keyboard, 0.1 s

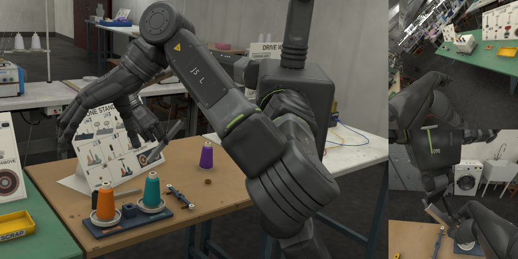R -67 472 1267, 53 82 23, 40 0 -92, 3, tips 15 36 125, 15 62 126, 7 45 64, -10 43 57, -22 42 52. L -141 259 665, 0 100 1, 99 -1 15, 96, tips 15 12 123, 21 -106 124, 4 -106 125, -13 -107 122, -28 -104 102. Base. Camera 711, 2 32 95, 100 -7 0

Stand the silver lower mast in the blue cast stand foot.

R> a5 r6 s5 i1 e4 l2 x3
